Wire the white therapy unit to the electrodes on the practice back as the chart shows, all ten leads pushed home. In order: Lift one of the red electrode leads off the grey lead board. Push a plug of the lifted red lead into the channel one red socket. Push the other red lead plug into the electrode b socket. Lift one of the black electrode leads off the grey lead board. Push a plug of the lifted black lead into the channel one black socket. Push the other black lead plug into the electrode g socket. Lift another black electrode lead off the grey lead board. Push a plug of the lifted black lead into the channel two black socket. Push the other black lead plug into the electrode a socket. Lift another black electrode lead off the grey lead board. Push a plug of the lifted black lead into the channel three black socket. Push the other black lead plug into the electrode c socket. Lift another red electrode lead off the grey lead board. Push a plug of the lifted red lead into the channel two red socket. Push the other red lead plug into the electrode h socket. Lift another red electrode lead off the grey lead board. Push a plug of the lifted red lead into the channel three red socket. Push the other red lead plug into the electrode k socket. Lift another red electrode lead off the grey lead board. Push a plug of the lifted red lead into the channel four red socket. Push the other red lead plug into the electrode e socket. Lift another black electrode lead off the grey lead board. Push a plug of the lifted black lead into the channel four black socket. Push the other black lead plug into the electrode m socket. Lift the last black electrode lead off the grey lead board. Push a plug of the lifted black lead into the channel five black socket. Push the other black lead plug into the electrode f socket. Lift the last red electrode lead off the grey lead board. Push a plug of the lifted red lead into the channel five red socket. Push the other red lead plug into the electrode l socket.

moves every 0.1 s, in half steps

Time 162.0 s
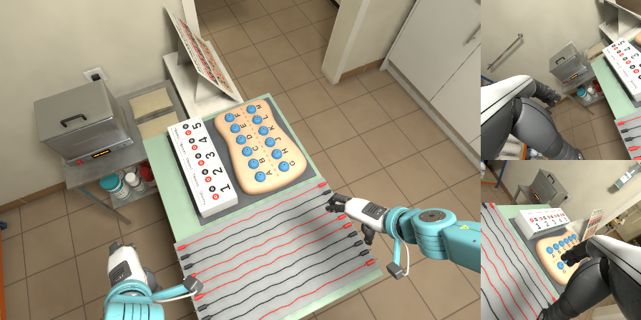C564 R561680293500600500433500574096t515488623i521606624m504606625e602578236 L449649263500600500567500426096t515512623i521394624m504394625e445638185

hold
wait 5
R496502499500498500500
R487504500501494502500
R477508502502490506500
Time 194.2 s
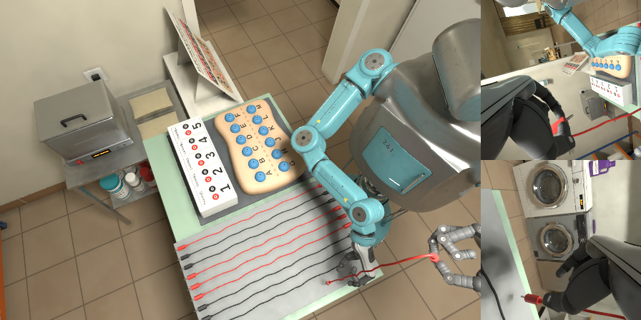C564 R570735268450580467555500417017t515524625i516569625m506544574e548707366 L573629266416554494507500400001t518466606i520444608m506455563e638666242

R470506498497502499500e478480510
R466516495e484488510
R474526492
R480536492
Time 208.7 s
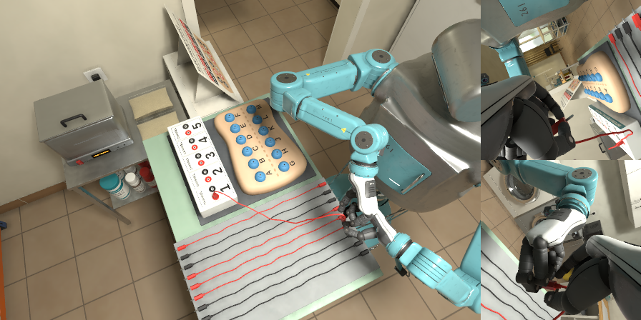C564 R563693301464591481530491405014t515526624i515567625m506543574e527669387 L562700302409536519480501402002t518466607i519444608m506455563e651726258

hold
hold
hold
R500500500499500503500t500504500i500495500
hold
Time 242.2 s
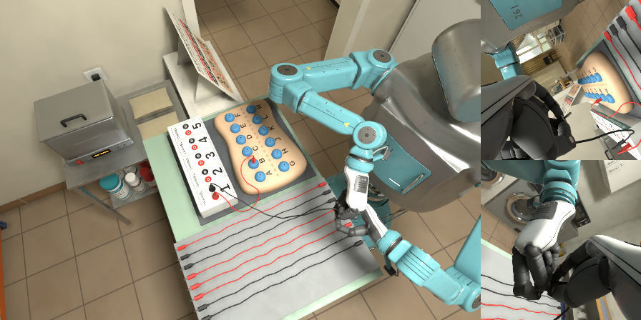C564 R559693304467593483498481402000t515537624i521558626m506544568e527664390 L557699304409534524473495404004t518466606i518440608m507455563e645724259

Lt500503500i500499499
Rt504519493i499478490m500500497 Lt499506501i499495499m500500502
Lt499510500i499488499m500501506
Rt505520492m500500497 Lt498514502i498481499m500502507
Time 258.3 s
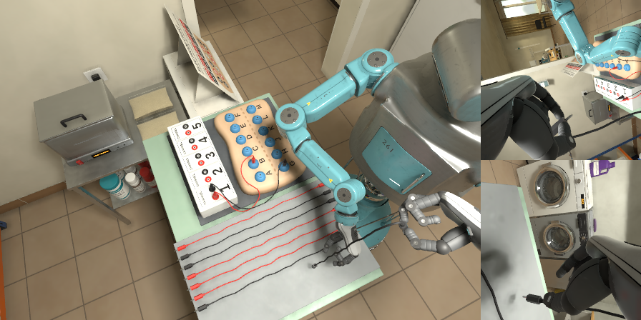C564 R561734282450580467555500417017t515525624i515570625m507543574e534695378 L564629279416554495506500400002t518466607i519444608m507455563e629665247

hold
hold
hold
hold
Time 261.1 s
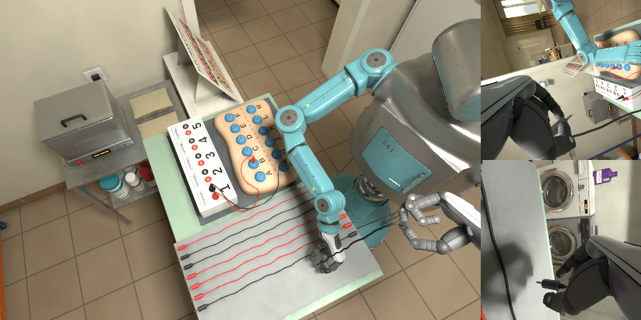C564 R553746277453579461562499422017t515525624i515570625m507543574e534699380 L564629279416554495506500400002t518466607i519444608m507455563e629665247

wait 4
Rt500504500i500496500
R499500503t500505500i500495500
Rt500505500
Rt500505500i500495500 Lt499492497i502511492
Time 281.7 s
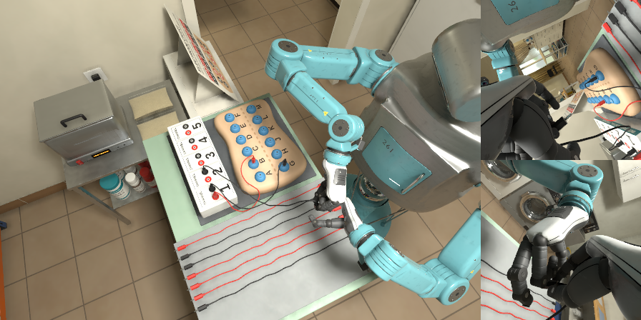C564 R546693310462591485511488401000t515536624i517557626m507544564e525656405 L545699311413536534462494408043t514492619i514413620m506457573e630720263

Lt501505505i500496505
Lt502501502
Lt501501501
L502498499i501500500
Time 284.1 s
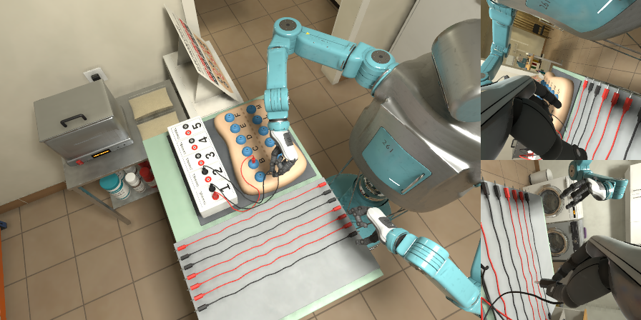C564 R519712344459581457566494425000t517536624i517557626m507545563e533675451 L579721300459591503514509401049t516497625i515409625m506457574e652717251

R459548548 L529532492502480468500
R464550544501498502500 L529534492502482468500
R473550533 L529534492504482469500
R482548521 L528536490502482470500
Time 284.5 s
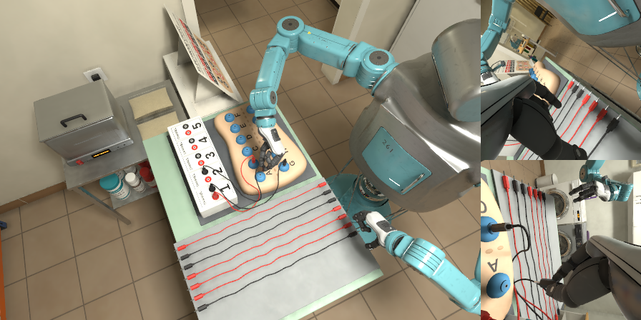C564 R512722353460580455569494428000t517536624i517557626m507545563e537678457 L586728299481598500530505405049t516497625i515409625m506457574e655717250

R491544511e504506505 L525542491501482472500
R496538506e500502500 L519548493502486476500
R498526501 L513560495501490485500
R499516498 L508564497499494492500
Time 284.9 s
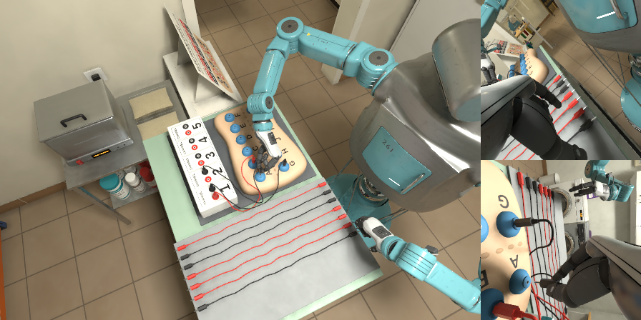C564 R510730355460580456569494427000t517536624i517557626m507545563e537679457 L591739297498600500540501408049t516497625i515409625m506457574e659719251

L504550499
L500532500
L500514500
R500500500
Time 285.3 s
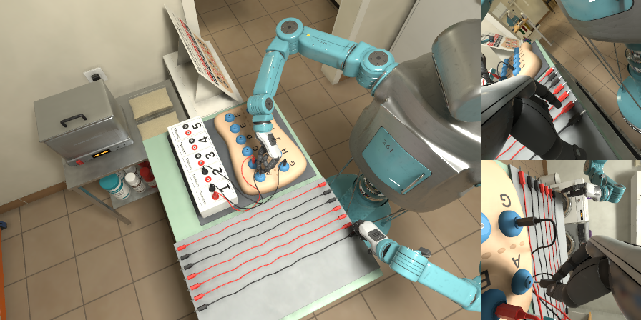C564 R510731354460580456569494427000t517536624i517557626m507545563e537680456 L592747297500600499541500409049t516497625i515409625m506457574e662721252

hold
hold
R500504500503500501500 L500524500502502499500
R500508500 L501546502
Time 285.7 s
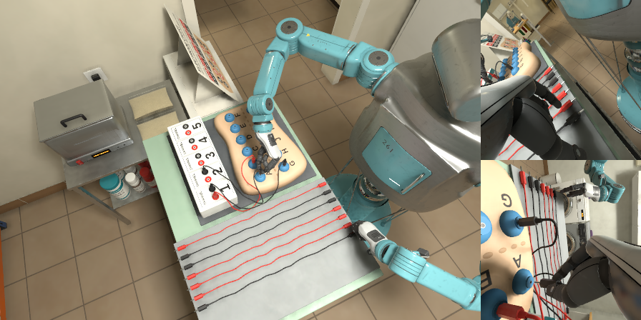C564 R510732355459580456569495427000t517536624i517557626m507545563e537680456 L592750297500600500540500408049t516497625i515409625m506457574e663721253

R500510500503500501500 L501550502
R500508500 L498538501
R500508500 L500524500
R500508500 L501512497
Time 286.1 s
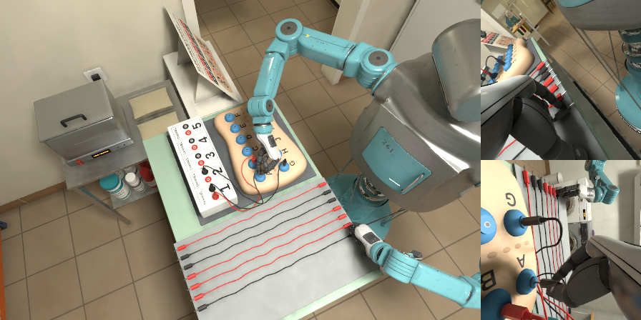C564 R510733355459580457569496427000t517536624i517557626m507545563e537680456 L592757297500600500540500408049t516497625i515409625m506457574e665724255

R500506500 L506504487
L511500477
L514500472
L512500473
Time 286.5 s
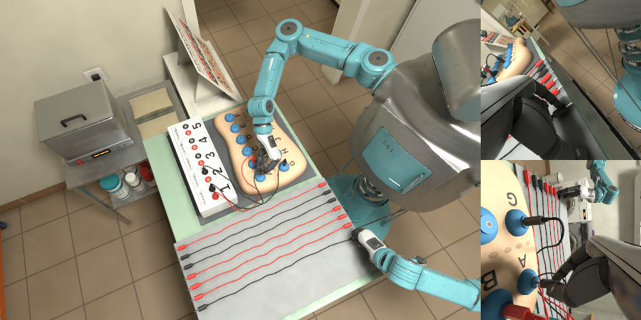C564 R510734355459580457569496427000t517536624i517557626m507545563e537680456 L594757293500600500540500408050t516497625i515409625m506457574e668722253

L506496485
L499492498
L498492505
hold
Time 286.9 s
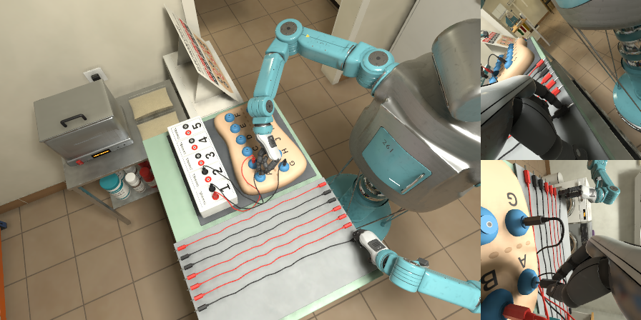C564 R510734355459580457569496427000t517536624i517557626m507545563e537680456 L594756292500600500540500408050t516497625i515409625m506457574e669721253

L500500500
hold
hold
R498508501499500498500t503523490i504475488 L497500516500506500500i500504496
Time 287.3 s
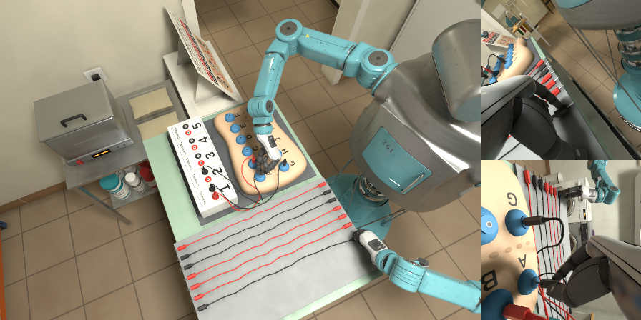C564 R510734355459580457569496427000t517536624i517557626m507545563e536680456 L594756292500600500540500408049t516497625i515409625m506457574e668721253

R498516501497500497500t503528487i504471485 L492500530500514500500t500496496i500509487
R498522501t504529486i506470484 L490500537499520498500t500492490i501512483
R498522501i506470484 L491502535499518498500t500489483i501510486
R499524503 L495512523500512500500t500491485i501510493
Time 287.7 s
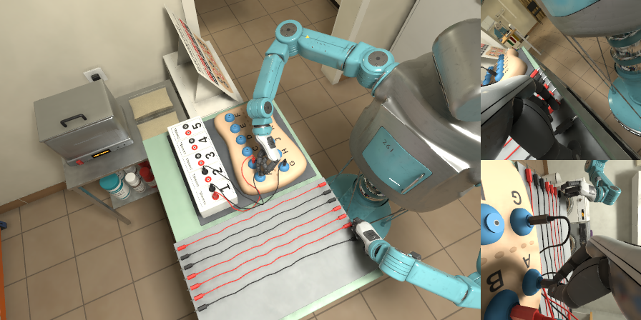C564 R510737355460580456568494427000t515537623i516557625m507545563e537681456 L593756300501600500528500404032t516487613i516423608m506457574e662724255

R497524503 L496520508t501490490i501510498
R496518501 L498524501t501489496i501510500
L499524498t501490499i500505501
R500510500 L497518499t500495500i500499500
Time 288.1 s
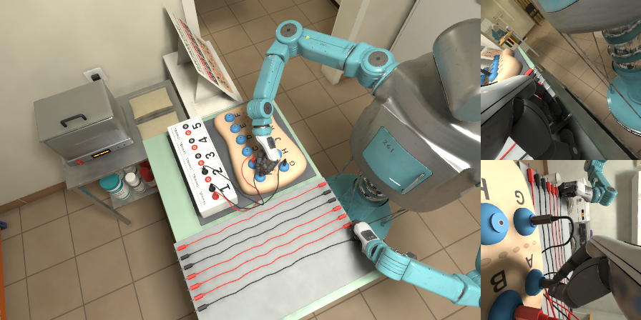C564 R510737355460580455568494427000t515538623i516558626m507545563e537682456 L593761300500600500527500404016t517476607i517433608m506457574e662725256

R499504498 L498512501t500499499i501503498m500500499
R499504498 Lt499504500i500502500m500499500
L500502500t500499500
Lt501497500m500500501
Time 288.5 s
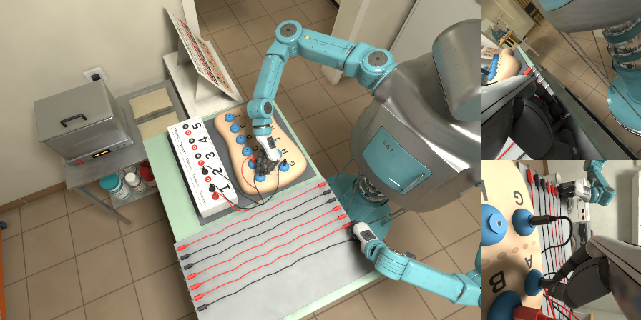C564 R510737355460580456568494427000t515537623i516557626m507545563e537682456 L593762300500600500527500404016t516476606i517435607m506456574e662726256

Lt501496500
Rt504522491i504476489 Li500503499
Rt501508497i501492497 Lt500493498i501509497m500500497
Rt500499500i500501500 Lt501488495i502513494
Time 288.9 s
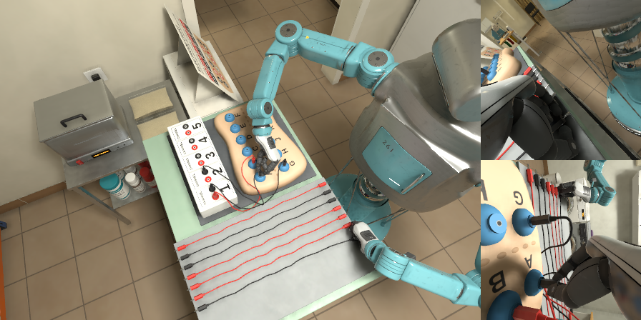C564 R510737355460580456568494427000t515537624i516558626m507545563e537682456 L593762300500600500527500404007t517470605i518439606m506457573e662726256

Rt500499500i499501500 Lt501489496i502511496m500500497
Rt500498500i500502500 Lm500500497
Rt501498500i500502500 Lt501496500i501505500m500500497
Rt500495500i499505500m500500502 Lt501495499i501506499m500500497
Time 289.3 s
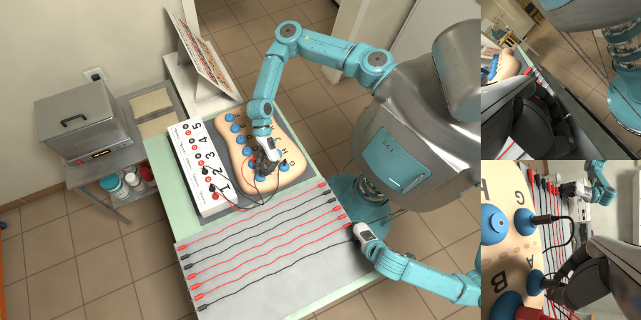C564 R510738355460580456569494427004t515534624i516561626m507545563e536682456 L592762300500600500527500404001t518466604i519443606m506457569e662726256

Rt500489500i499510499m500501504 Lt501494498i501507498m500500497
Rt500491501i499508500m500500505 Lt500493498i501508497m500500497
Rm500499507
Li501509496m500500497
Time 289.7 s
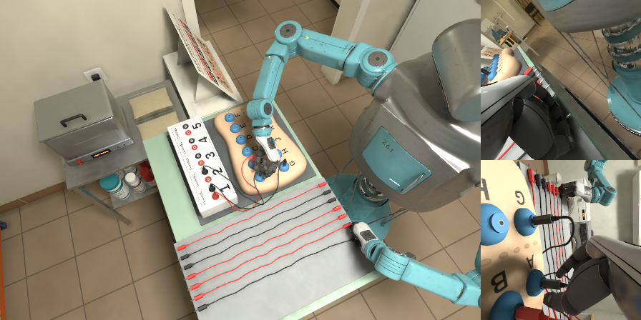C564 R510738355460580456569494427017t515524624i515570626m507544570e537682456 L592762300500600500527500404000t518465605i519443607m506457566e662726256

Rm500500503
Rm500500502
R500496500m500500502 Li502509495m500499499
R500494500
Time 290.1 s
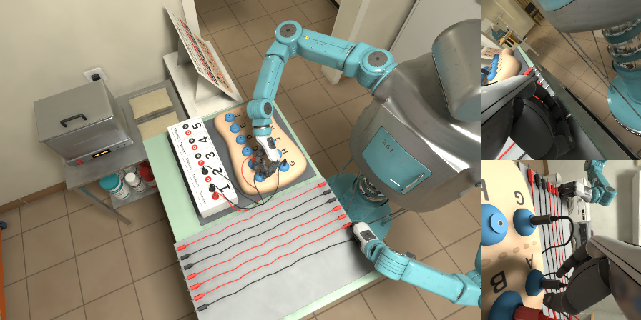C564 R510737355460580456568494427018t515524625i515570626m507544573e537682456 L592762300500600500527500404001t518465605i519443607m506456564e662726256

R501490502m500500502
R503484503
R503478503 L499500498
R503472503 L499494498t500497499i500506497
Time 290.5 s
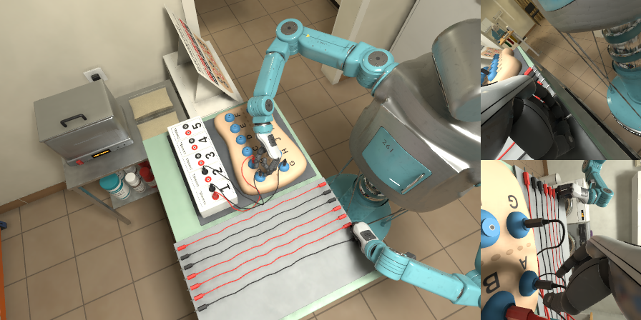C564 R511733355460580456569494427018t515524625i515570626m507544574e537681457 L592761300500600500527500404001t518465605i519443607m506456563e662726256

R504466505 L500484500
R507460508 L500474500501500502500i501506497m500500502
R507452508 L494460500498500507500t500496498i501507496
R507446508 L487444498498502511500t501494498i502509496m500500501
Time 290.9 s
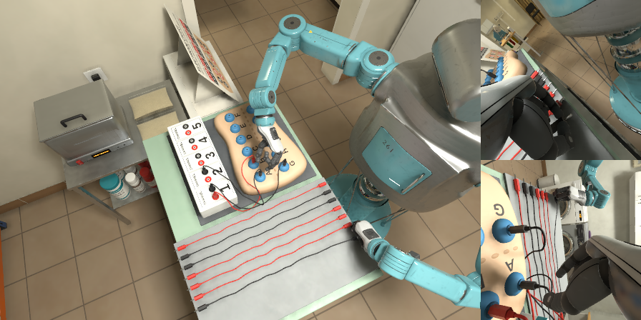C564 R512724357460580456568494427018t515524625i515570626m507544574e539678459 L591755300497600499527500404001t518465606i519443607m506456565e661724255

R510446503 L477428495496504520500
R515450499 L472418493495506527500t501493497i502510494
R521460488500502500500 L468410494496506531500
R526472478 L468408494496506531500t500491496i501510493m500499499
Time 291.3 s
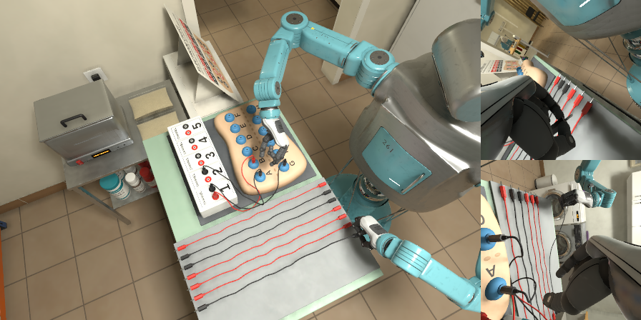C564 R516714356459580456568495427018t515524625i515570626m507544574e540676460 L585736298477597497523502403001t518466606i519444608m506456565e658720252

R535486467500502500500e486486484 L470406492494506532500
R540496457501504502500e481488477 L471404491494506532500
R544502451501506502500 L475400488495506529500
R548506449 L478396486495506529500
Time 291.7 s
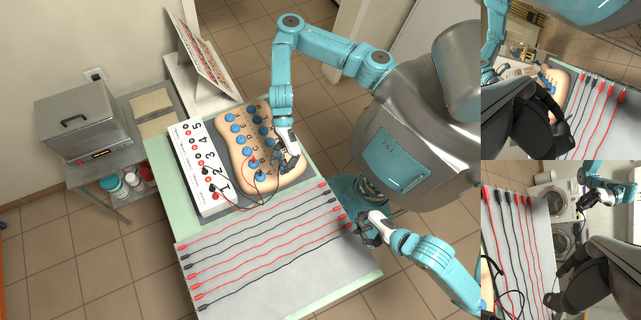C564 R525713346457580458566496425018t515524625i515570626m507544574e536674455 L578715296456590494518502402001t518466606i519444608m506455564e652713248

R550508449500504500500 L478396486495506529500e468468492
R549508447501506502500 L478396486495506529500
R549508447501506502500 L478396486497506527500
R547510448 L478398486495506527500
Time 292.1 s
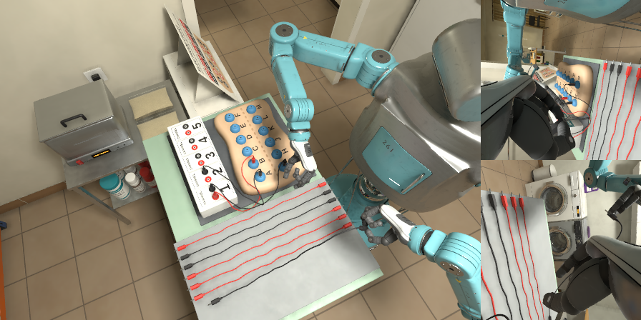C564 R535715335455580460563497422018t515524625i515570626m507544574e530674444 L573692293438578494513502401001t518466606i519444608m506455564e645705246

R547508448500504500500 L478398486495506529500
R547508448501506502500 L478398486495504529500
R547506448501506502500 L478396486497504528500
R547506448501506502500 L478398486497506527500
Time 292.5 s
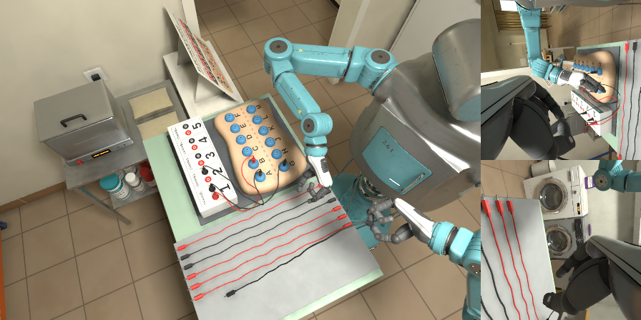C564 R545717324453580463560498420018t515524625i515570626m507544574e524676428 L568669290423564494509501400001t518466606i519444608m506455564e637696245

R547508448501506502500 L482402489496504525500
R548508449 L487410492496504520500
R546508450500504500500 L492420494498502511500
R540510450500504500500e503506423 L495430498
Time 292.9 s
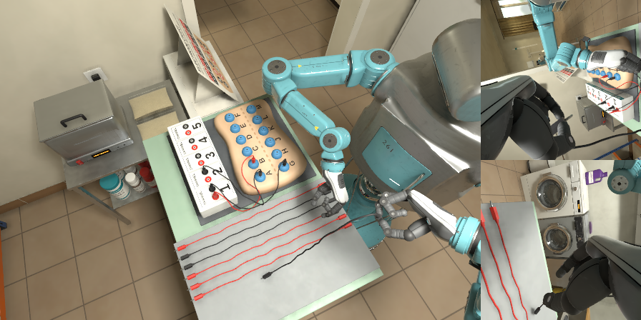C564 R555719313451580465557499418018t515524625i515570626m507544574e523679411 L565651289416555495506500400001t518466606i519444608m506455564e631684245

R532514453501504502500 L493444498499500503500
R523516456 L490456497
R514520461 L487464494
R505522465500500500500 L485470493t500491497i502511493m500500499
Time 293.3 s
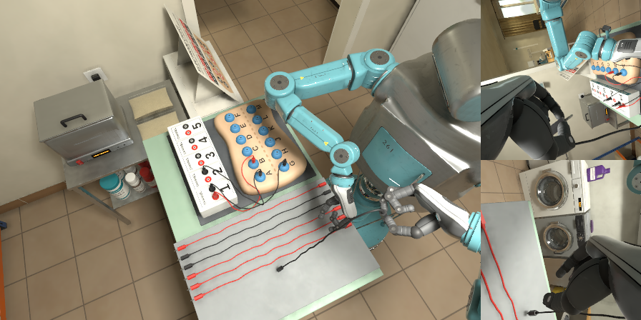C564 R559722304450580466556500417018t515524625i515570626m507544574e524681398 L562641288416554495506500400001t518466606i519444608m506455564e627676247

R498524465 L485474493
R496526465 L485474493501498502500
R495526466 L487472494
R493526468 L490470497
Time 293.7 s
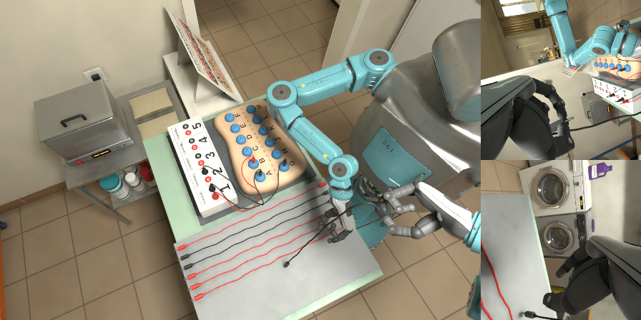C564 R558728297450580467556500417018t515524625i515570626m507544574e526684392 L559635286416554495506500400001t517466607i523445608m506455563e625671248

R495526468 L493468498
R495524468 L497470499
R497522472 L500478500
R497518478 L500484500t503490496
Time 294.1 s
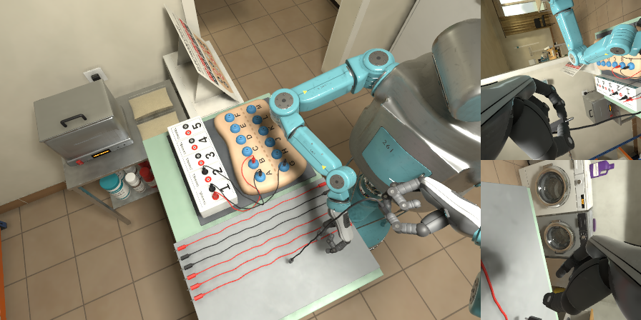C564 R557733290450580466556500417018t515524625i515570626m507544574e528687387 L559630286416554494507500400001t516466607i523445608m506455563e623665250

R497512486
R497506492
R501502496
hold
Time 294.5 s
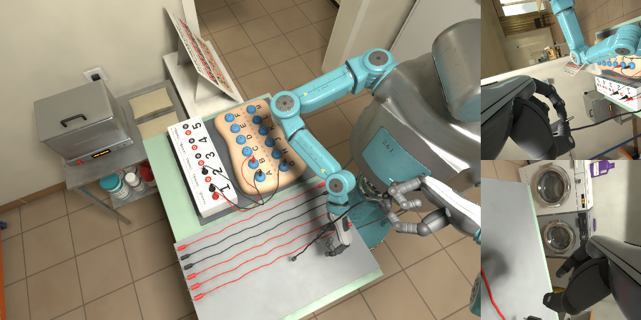C564 R557734289450580466556500417018t515524625i515570626m507544574e529689385 L559629286416553494507500400001t517466607i523445608m506455563e623665250

hold
hold
hold
hold
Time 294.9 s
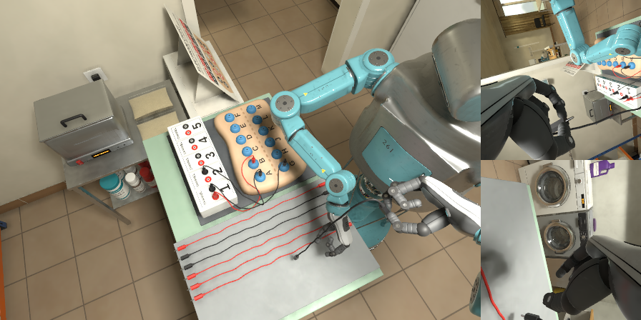C564 R557734289450580466556500417018t515524625i515570626m507544574e529689385 L559629286416553494507500400001t517466607i523445608m506455563e623665250

hold
Lt503490495i498510492
hold
hold
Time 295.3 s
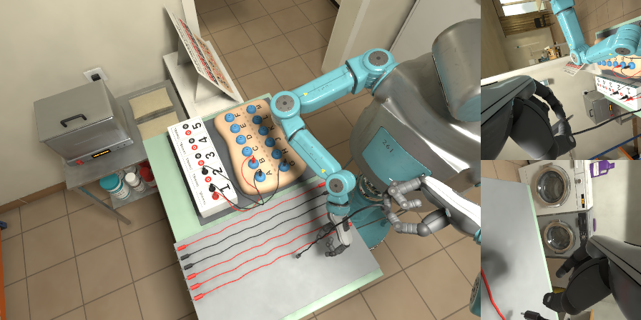C564 R557734289450580466556500417018t515524625i515570626m507544574e529689385 L559629286416553494507500400001t519466607i520445608m506455563e623665250

hold
hold
hold
hold
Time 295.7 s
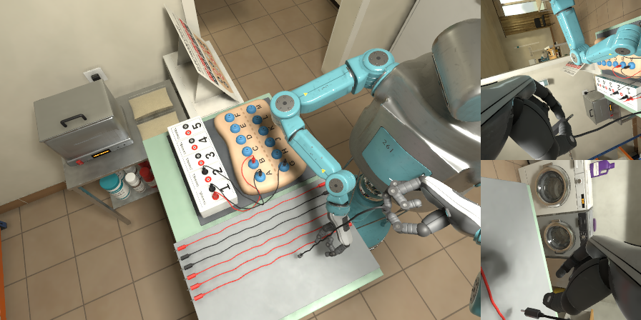C564 R557734289450580466556500417018t515524625i515570626m507544574e529689385 L559629286416553494507500400001t519466607i520445607m506455563e623665250

hold
hold
hold
hold
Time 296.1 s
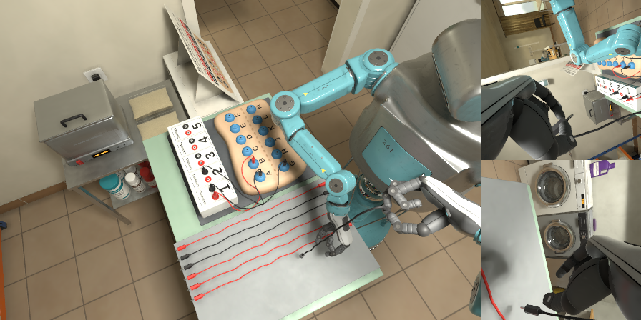C564 R557734289450580466556500417018t515524625i515570626m507544574e529689385 L559629286416553494507500400001t519466607i520445607m506455563e623665250

hold
hold
hold
hold
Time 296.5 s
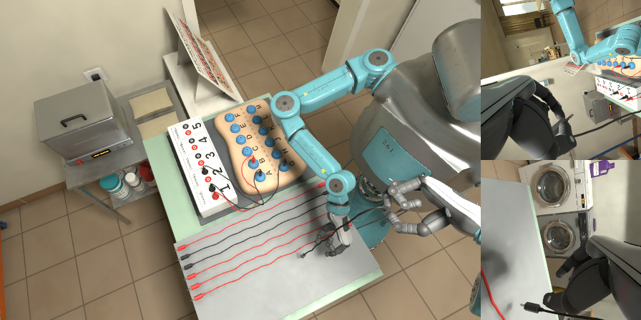C564 R557734289450580466556500417018t515524625i515570626m507544574e529689385 L559629286416553494507500400001t519466607i520445607m506455563e623665250

hold
hold
hold
hold
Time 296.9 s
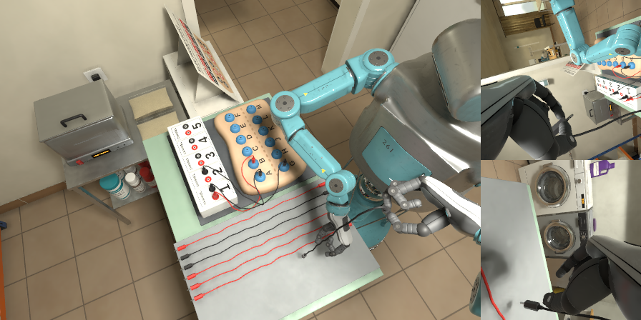C564 R557734289450580466556500417018t515524625i515570626m507544574e529689385 L559629286416553494507500400001t519466607i520445607m506455563e623665250

hold
hold
hold
hold
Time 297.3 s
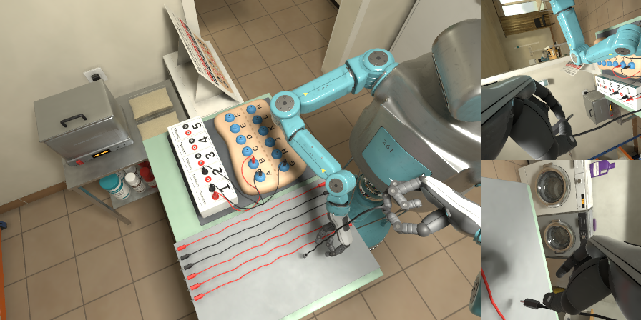C564 R557734289450580466556500417018t515524625i515570626m507544574e529689385 L559629286416553494507500400001t519466607i520445607m506455563e623665250

hold
hold
hold
hold
